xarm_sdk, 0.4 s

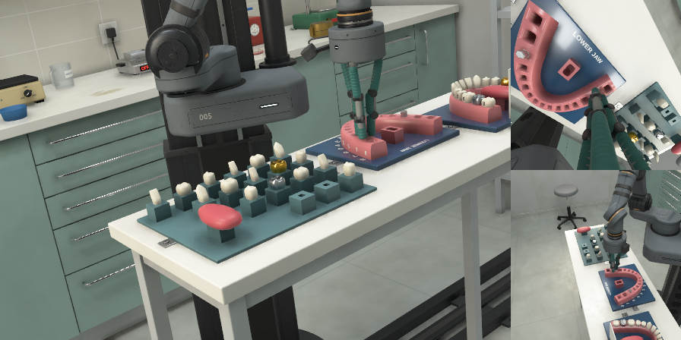R 283 264 25, 0 -1 -100, 89 47 -1, 11. Base. Camera 1458 -62 390, -94 9 -32, 14 98 -14
arm.set_servo_cartesian([282.9, 263.7, 25.2, -179.6, 0.4, 117.7])
arm.set_gripper_position(73)
base.move(0.0, 0.0, 0.0)

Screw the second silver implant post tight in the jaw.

arm.set_servo_cartesian([283.7, 262.5, 25.3, -180.3, 0.9, 69.3])
arm.set_gripper_position(56)
